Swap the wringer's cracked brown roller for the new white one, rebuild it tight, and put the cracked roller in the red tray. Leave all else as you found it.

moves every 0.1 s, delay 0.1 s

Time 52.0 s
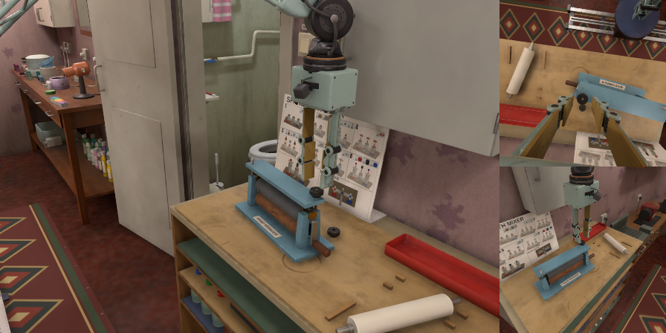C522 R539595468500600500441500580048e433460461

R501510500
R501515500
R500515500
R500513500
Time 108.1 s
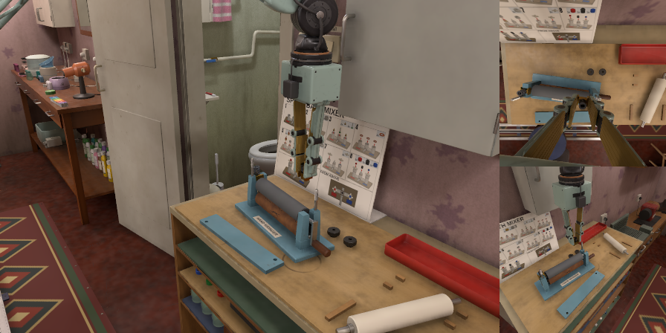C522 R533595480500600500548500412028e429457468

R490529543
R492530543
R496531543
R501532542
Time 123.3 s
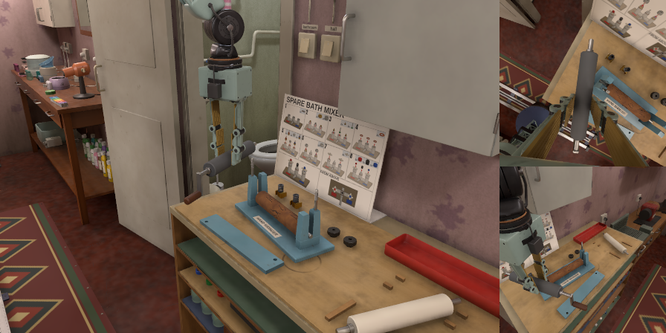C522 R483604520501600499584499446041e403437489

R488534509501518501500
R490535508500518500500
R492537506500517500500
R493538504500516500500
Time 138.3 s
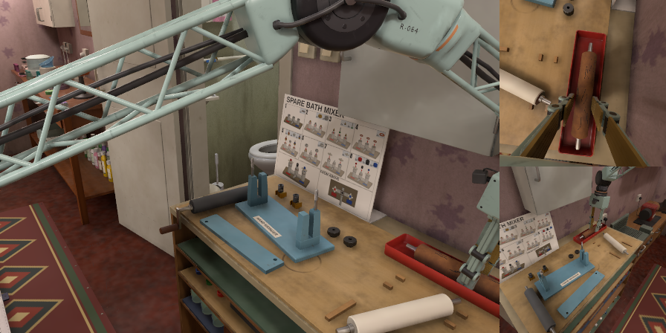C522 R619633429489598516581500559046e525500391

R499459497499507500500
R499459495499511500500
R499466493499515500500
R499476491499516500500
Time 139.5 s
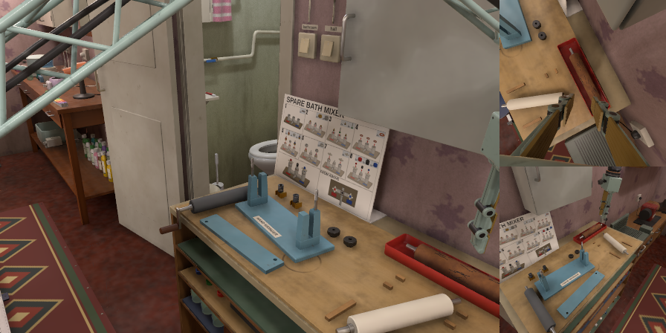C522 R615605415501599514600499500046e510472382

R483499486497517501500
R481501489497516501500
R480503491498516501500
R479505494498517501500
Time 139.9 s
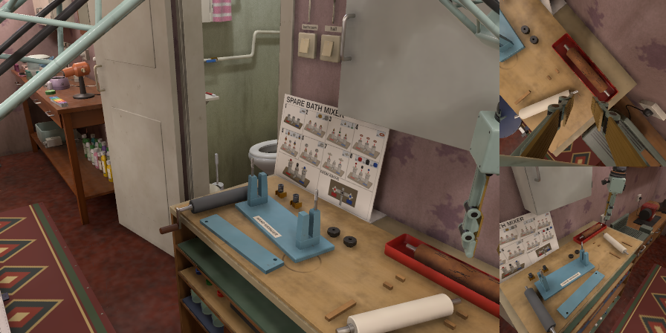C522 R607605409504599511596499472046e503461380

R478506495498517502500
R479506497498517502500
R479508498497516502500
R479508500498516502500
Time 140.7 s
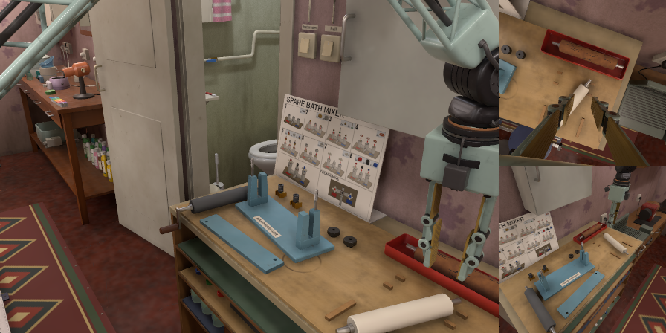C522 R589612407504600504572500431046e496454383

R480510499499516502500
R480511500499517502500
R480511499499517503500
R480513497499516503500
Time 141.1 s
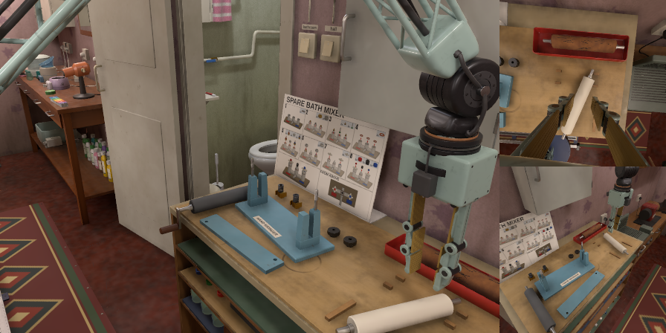C522 R581616407503600502552500415046e494452384

R480517495499515502500
R483519495499513502500
R489518496500509502500
R495513498500505501500
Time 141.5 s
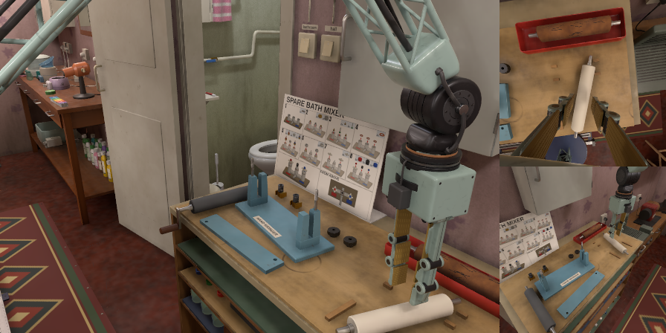C522 R573623405501600500533500406046e494452385

R498505499500502501500
hold
hold
R500501500500500500500
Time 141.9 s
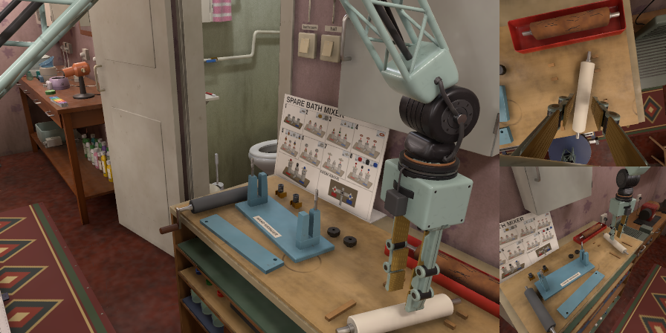C522 R572626404500600500530500405046e495454385

hold
R500500500
R501502500500500500514
R501507500
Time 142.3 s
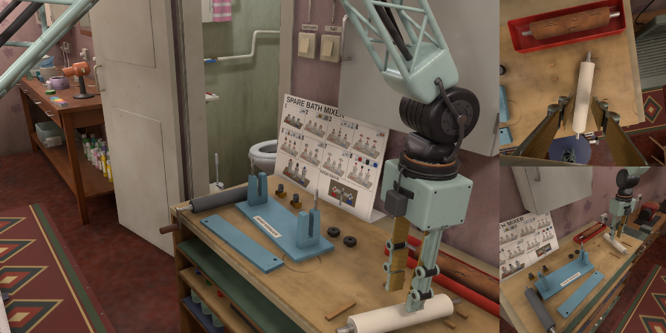C522 R572626404500600500530500405048e496454385

R501515500
R500523500
R500524500
R500519500
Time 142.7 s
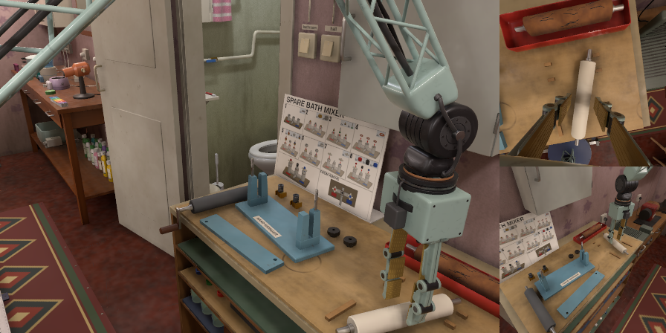C522 R573634404499600500530500405060e500459386

R500511500
hold
hold
hold
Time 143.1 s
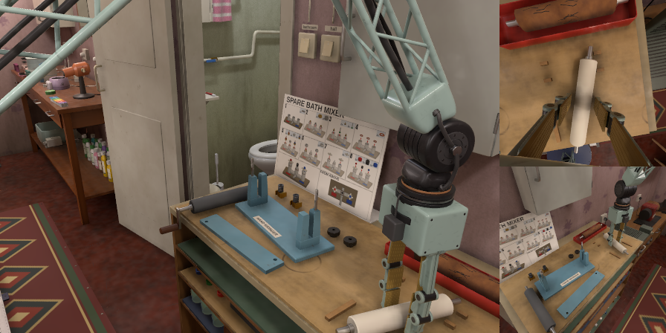C522 R573637404500600500530500405060e501461386

R500500500
R500500500500500500460
R500500500500500500460
R500500500500500500460
hold
R500500500500500500460
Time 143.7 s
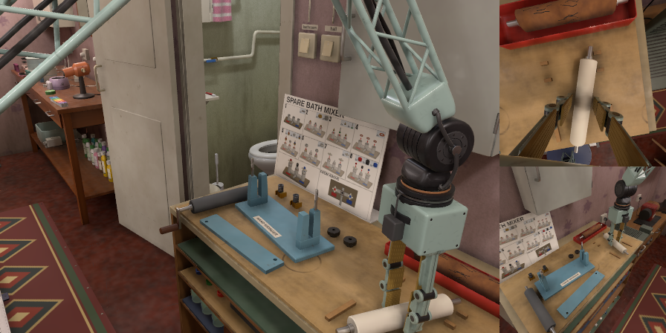C522 R573637404500600500530500405042e501461386

R500500500500500500490
R500498500500500500490
R500491500500500500490
R500480500
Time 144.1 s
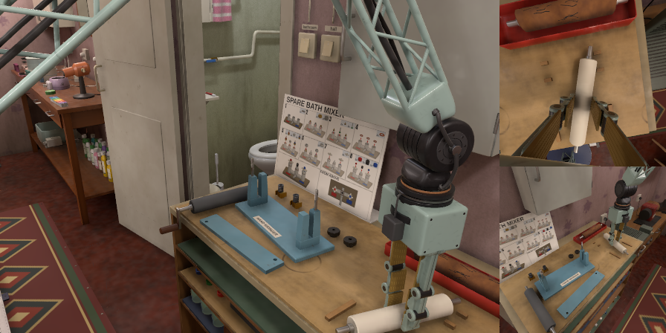C522 R573637404500600500530500405041e501460386

R499464502500503500500
R498452504500507500500
R495447509500511500500
R491448515500514500500
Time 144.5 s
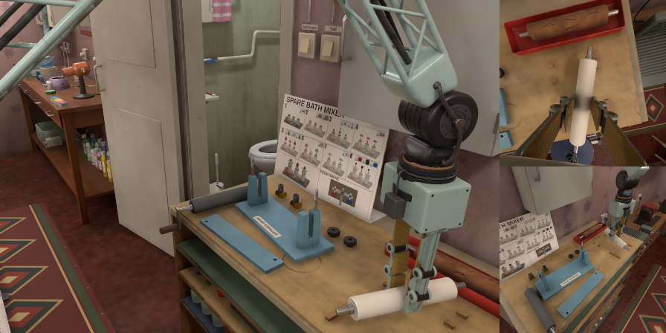C522 R572624405500600500525500403041e494453385

R487453523499517501500
R483456529500518501500
R480463535500518501500
R476469539500518501500
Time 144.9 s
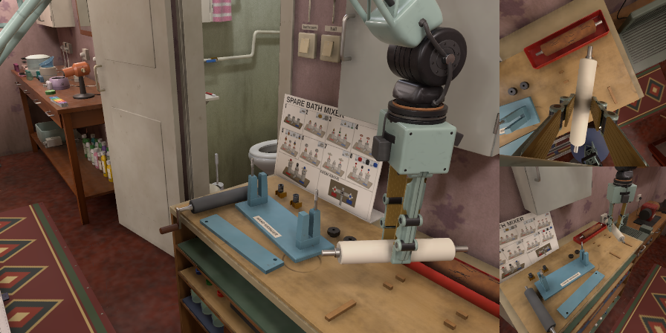C522 R566602416501600500498500400041e479439390

R476476543500518501500
R475480544501518501500
R474485546501518500500
R473488546501518501500
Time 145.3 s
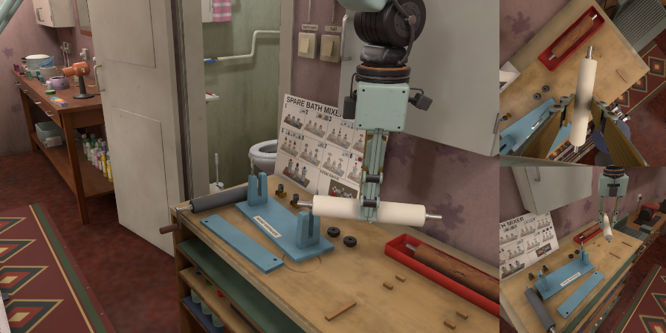C522 R555593434501600499470499404041e469435398

R472491547501518501500
R473495547502518501500
R473498548502518501500
R473499548501518501500
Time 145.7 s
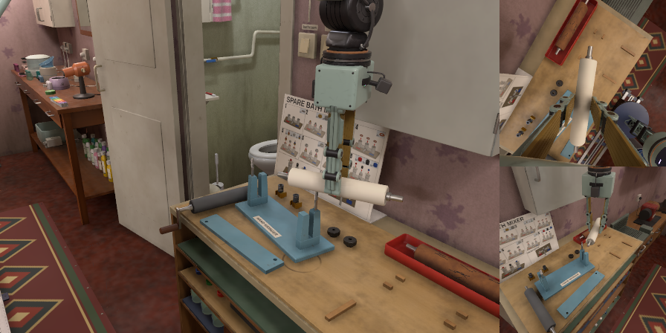C522 R543590454501600499445500416041e462433408

R473500548501518501500
R473501547501518500500
R473503547502518500500
R473504546502517500500
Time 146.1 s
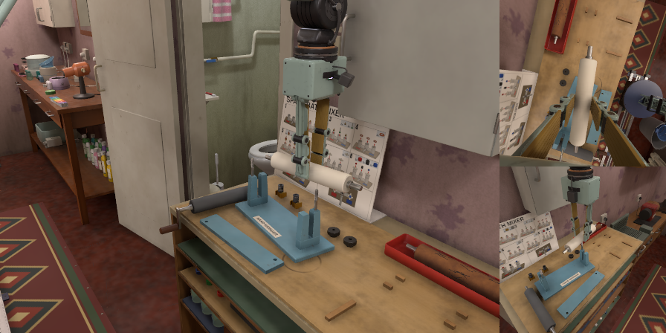C522 R532590474501600499424500435041e456435419

R475506543502513501500
R479507537501509501500
R487511525501506501500
R493513514502503500500
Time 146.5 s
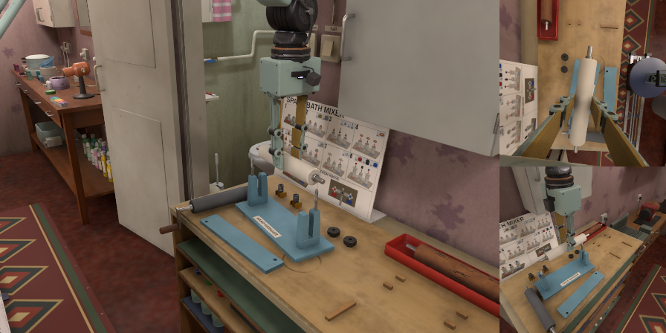C522 R523593490500600499414500449041e454437426

R498508505502501500500
hold
R500498499
hold
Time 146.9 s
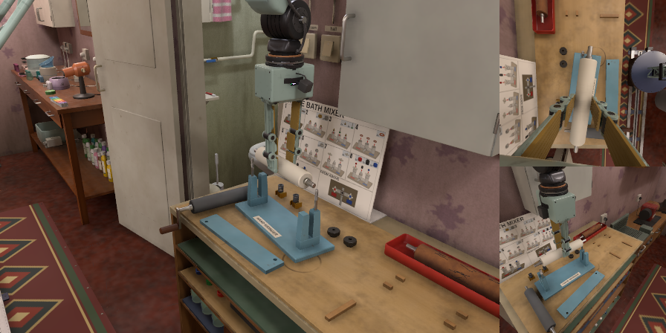C522 R521597493500600500412500452041e454439429

R500500500
R500506499
R500513498500501500500
R500521498
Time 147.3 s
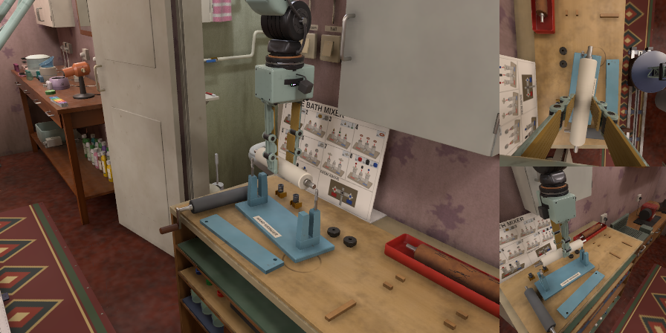C522 R521599493500600500412500452041e455440430

R500524499
R501526500
R500526500
R500526500501500500500
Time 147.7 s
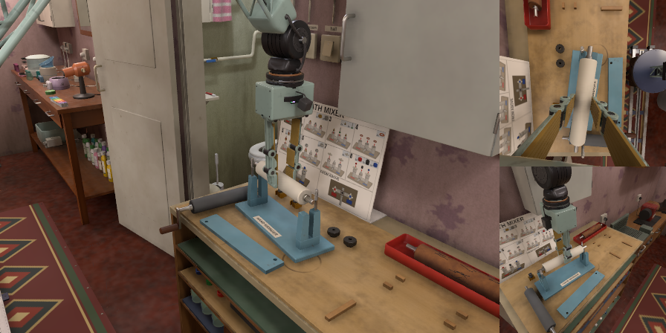C522 R521610493500600500412500452041e460446434

R499525500
R500523500
R500524500
R500522499
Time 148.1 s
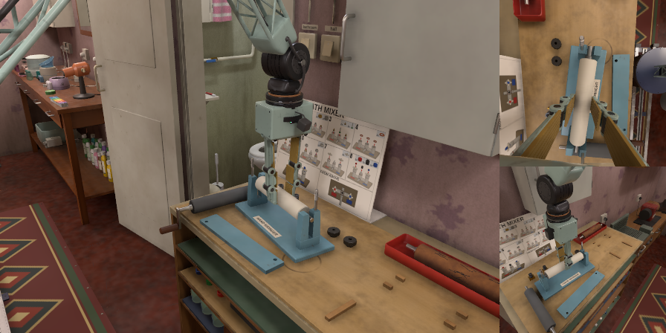C522 R521621493500600501412500452041e463450437

R500520499
R500514500
R500508500
R499502500
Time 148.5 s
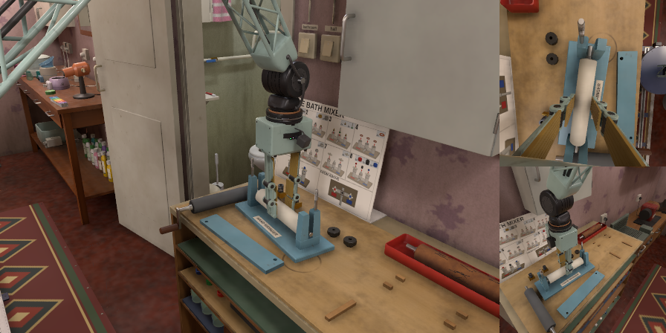C522 R521630493500600501412500452041e466455440

hold
hold
hold
R500500500500500500517
hold
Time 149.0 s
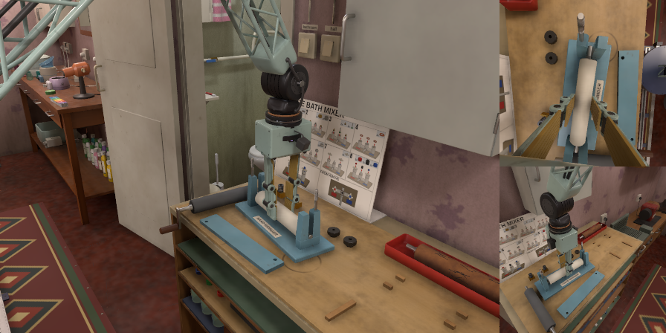C522 R521631493500600501412500452041e466455440

hold
hold
R500498499
R500488500
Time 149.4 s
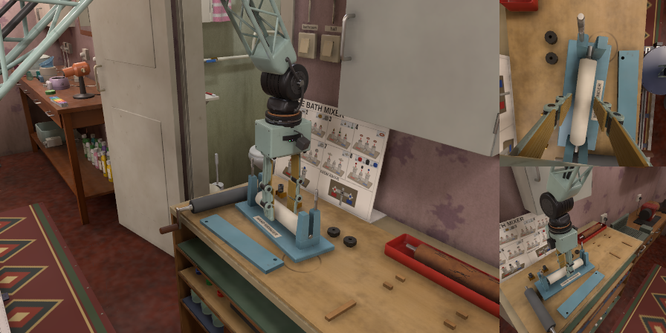C522 R521631493500600501412500452058e466455440

R500476500500499500500
R499462501499496500500
R498452502499491500500
R493447505500482500500
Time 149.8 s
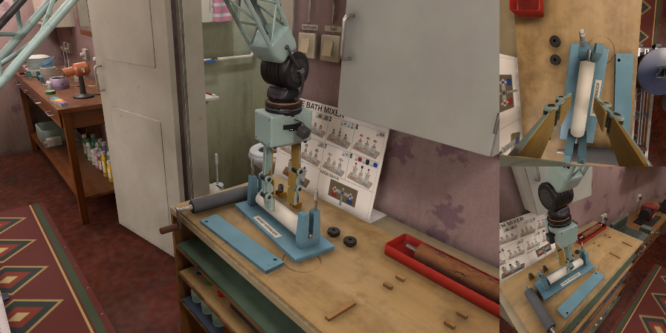C522 R521619493501600500414501449058e460447435

R487449509500475501500
R480457515499473501500
R474466520499473500500
R466478525499472500500
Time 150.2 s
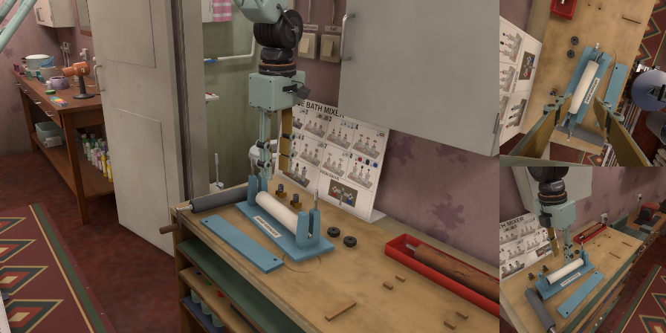C522 R514598498501600501437501422058e449438431

R460487529499470501500
R457498532499470501500
R456506533500469501500
R457516531500469501500
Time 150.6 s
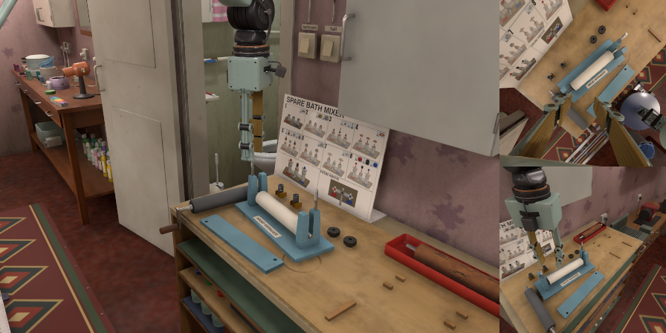C522 R499594508501600500471500404058e441436436

R461525529501469501500
R467536525501469502500
R474543519501470502500
R483548513501473501500
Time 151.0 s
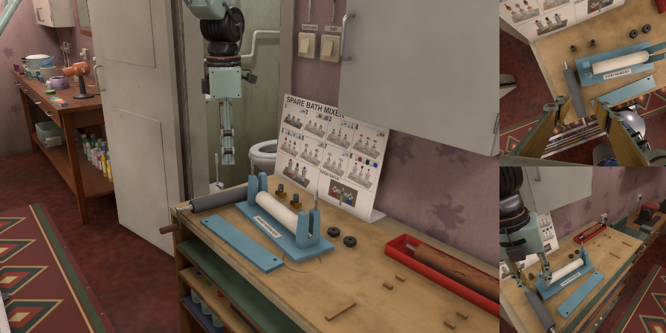C522 R481606521501600499523499403058e435443450

R490548508501478501500
R496538503501485501500
R499526501502491500500
R499512500
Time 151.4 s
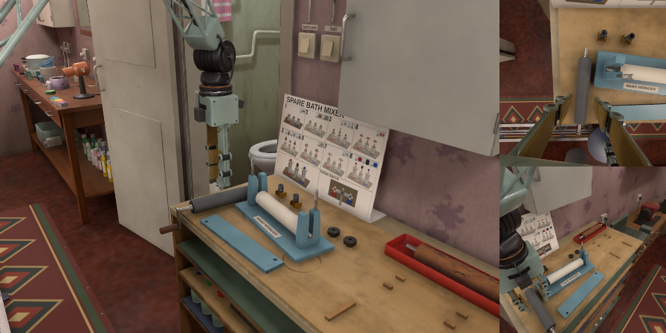C522 R477624525500600499550499414058e438451458

hold
hold
hold
hold
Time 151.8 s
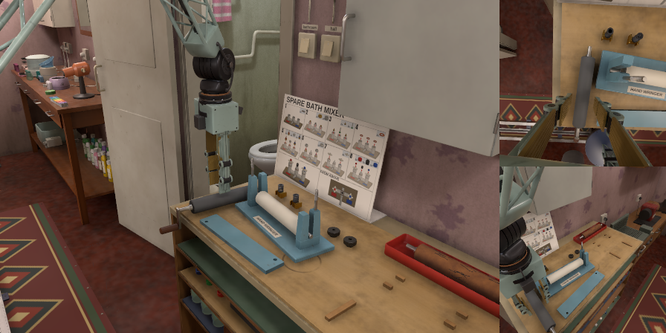C522 R477626525500600500552500414058e438451458

hold
R501501500
hold
hold
hold
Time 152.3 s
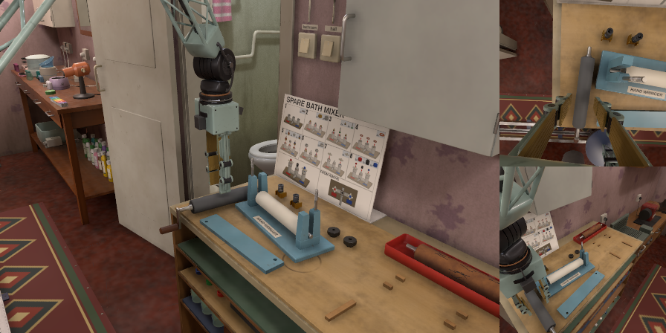C522 R477626525500600500552500414058e438451458

R499504499
R498510499
R498519499
R499524500
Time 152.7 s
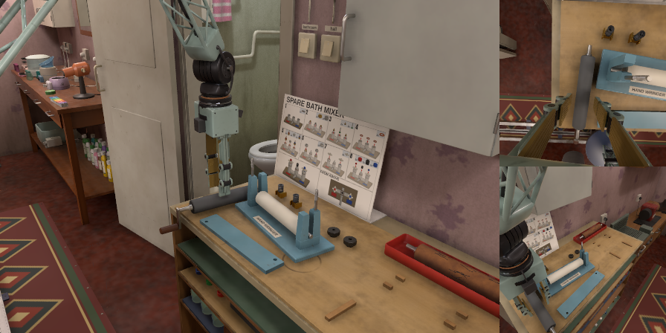C522 R477630524500600500552500414058e439454460

R500523500
R500516500
R500507500500500500500
R500502500
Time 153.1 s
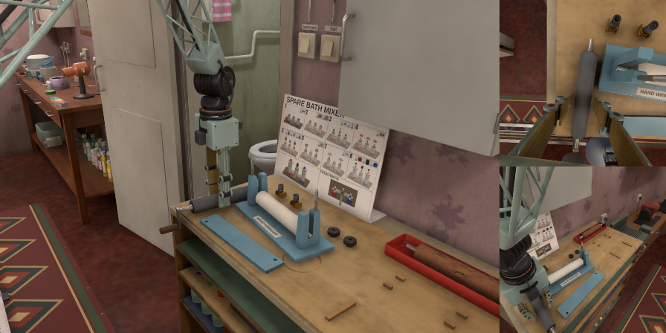C522 R477637524500600500552500414058e441458463

hold
hold
R500500500500500500460
R500500500500500500460
R500500500500500500460
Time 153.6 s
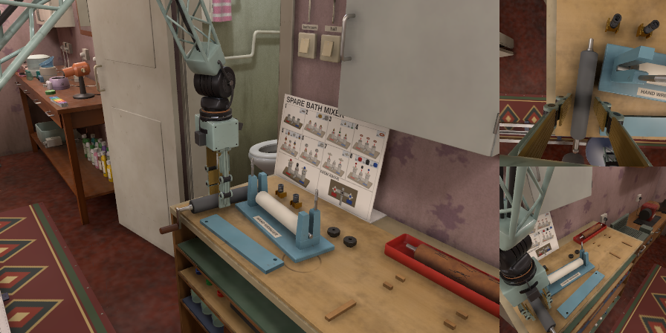C522 R477637524500600500552500414048e441458463

R500500500500500500460
R500500500500500500490
R500500500500500500490
R500495500500499500490
R500486500
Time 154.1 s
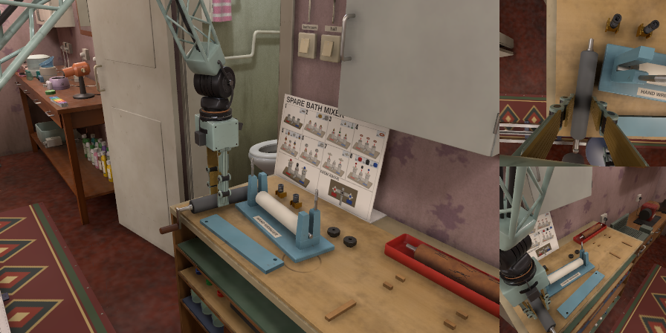C522 R477637524500600500552500414041e441458463

R501472500500496500500
R502460499500490500500
R503454497500485500500
R504458496500483500500
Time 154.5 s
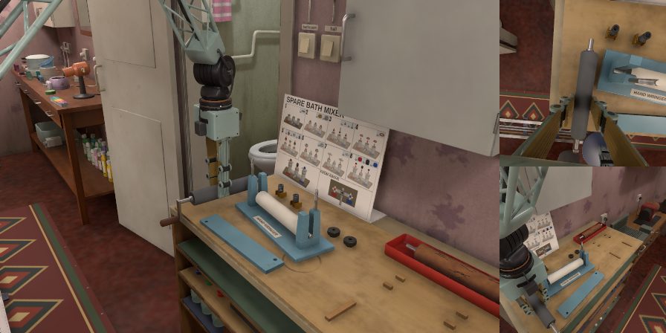C522 R477625524500600500561500421041e438449456

R506463496500482500500
R508467495500482500500
R510467493500482500500
R512468491500482500500
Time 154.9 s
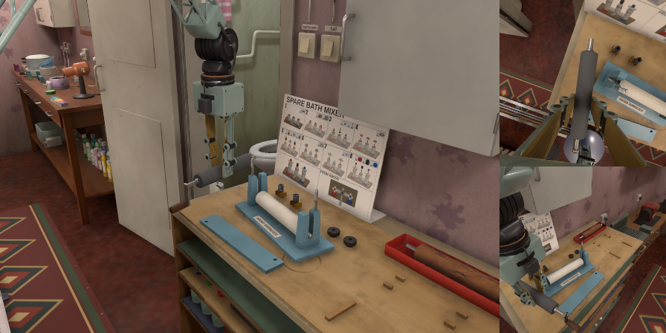C522 R479612522500600500578500437041e436444450

R515470489500482500500
R518472486499482500500
R520475484500482500500
R522479484500482499500
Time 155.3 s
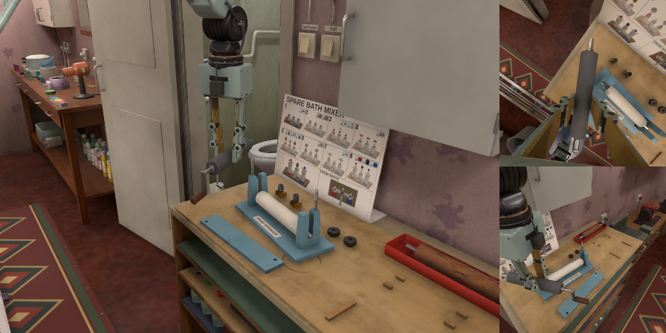C522 R487598517499600500594501465041e437437440

R524483482500482499500
R525486481500482499500
R526489479499482500500
R527492479499482500500
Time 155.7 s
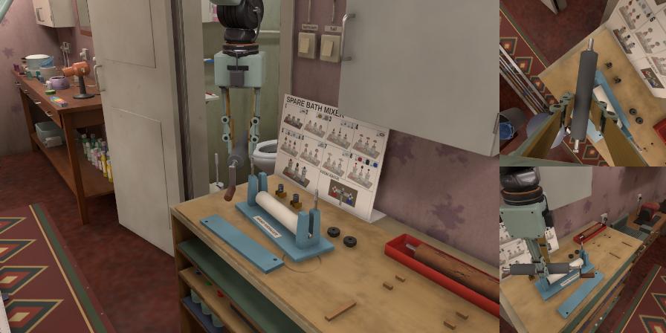C522 R497591509500600501600501492041e441435434

R528496480500482499500
R527498479500482499500
R526499479500481499500
R527502479499482499500
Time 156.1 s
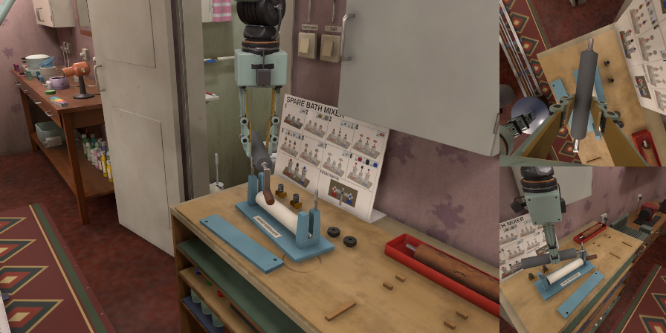C522 R507590501499600501599501517041e445435430

R527503480499484499500
R526505481500486499500
R521508484500489499500
R513513489500492499500
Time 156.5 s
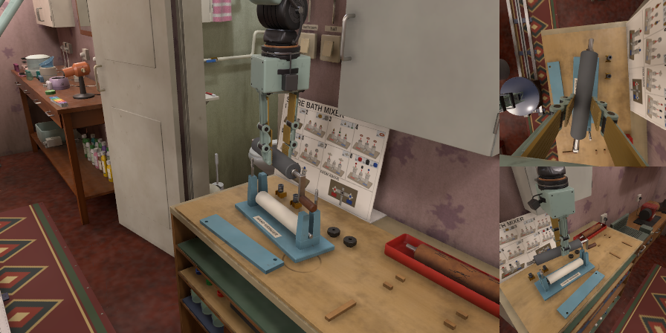C522 R519592493499600500591501541041e452436427

R506512495
R501505498499499499500
hold
hold
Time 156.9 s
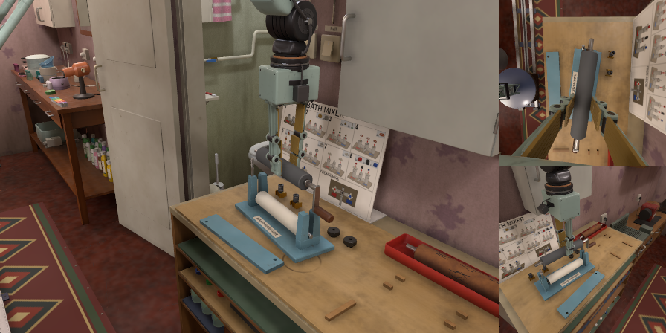C522 R523597489500600500588500548041e455439427

hold
R500506502500500500500
R500514503
R500522502499500499500
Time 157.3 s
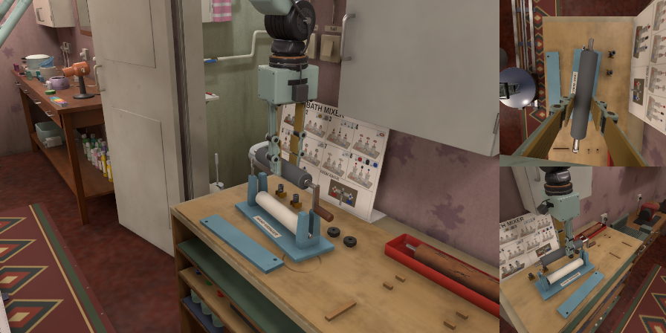C522 R522599490500600500588500548041e456440429

R499524500
R500526500
R500526499
R500525499
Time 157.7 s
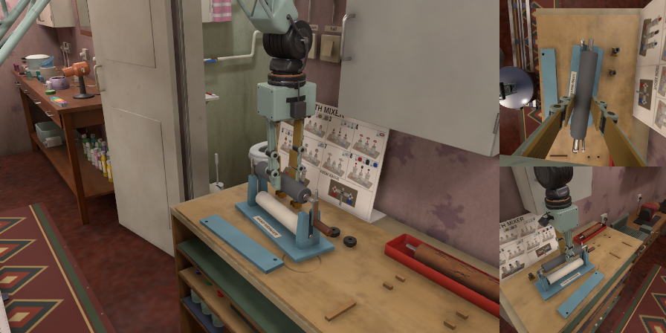C522 R522609490501600499588500548041e459444432

R500522500
R499514500
R500510500
hold
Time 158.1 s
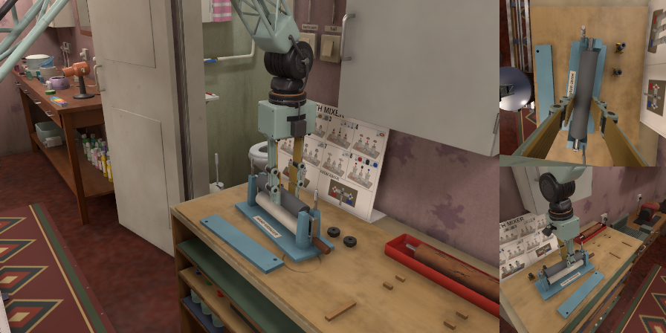C522 R522620490501600499588500548041e463449435

hold
hold
hold
R500500501500500500511
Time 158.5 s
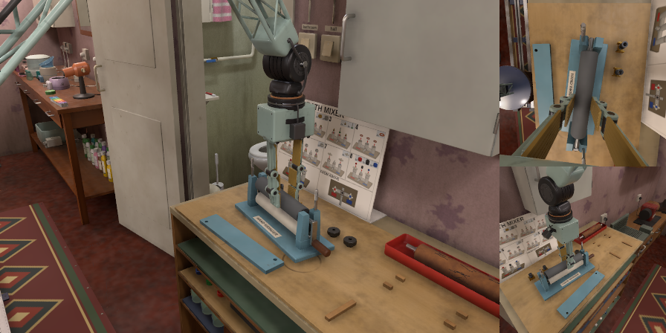C522 R522620490501600499588500548041e463449436

R500500500
hold
hold
hold
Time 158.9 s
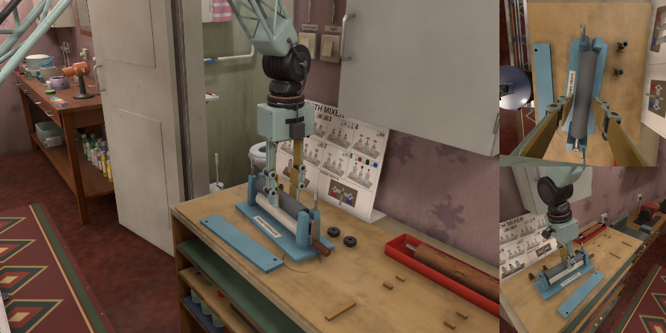C522 R522620490501600498588500548052e463449436

hold
R499494500501500501500
R499483500502500501500
R500470500502501501500
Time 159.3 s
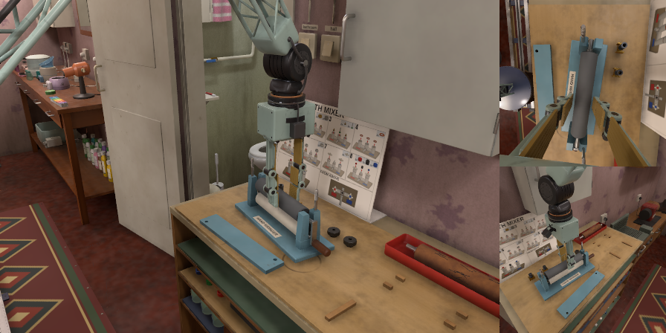C522 R522619490500600499588500548052e463449436

R500460501501503500500
R501461506500507501500
R500469513499513501500
R502484523499520501500
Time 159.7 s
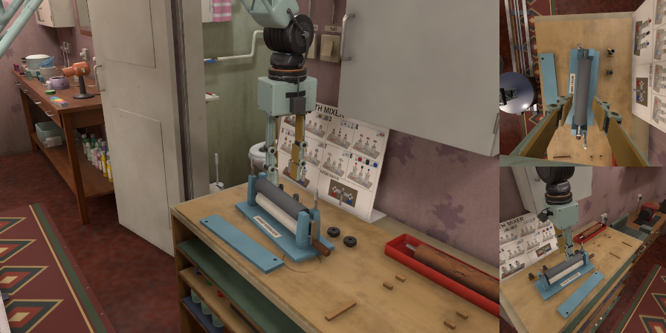C522 R522603492500600501591499541052e458442430

R501496533499526500500
R501505540500531500500
R501513543500535500500
R502517544500537500500
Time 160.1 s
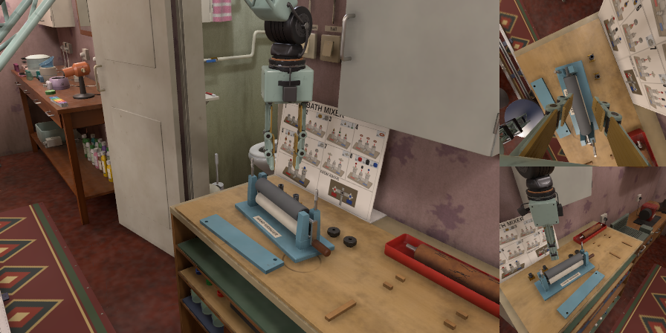C522 R523602508500600499600500494052e457448440

R501521544501537500500
R501523544501537499500
R501525543502538499500
R502528541502537499500
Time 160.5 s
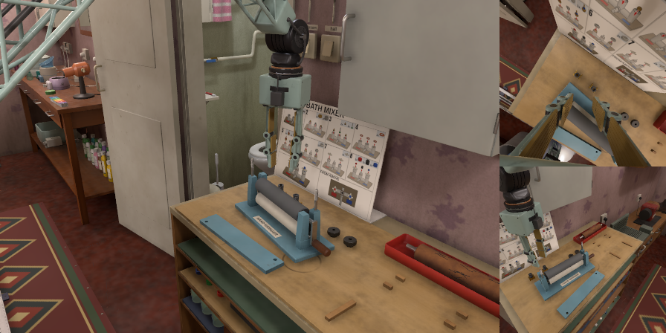C522 R523611527499600498581500442052e460461453

R502531535502535499500
R501530528502528499500
R500527517502518499500
R500518508502509499500
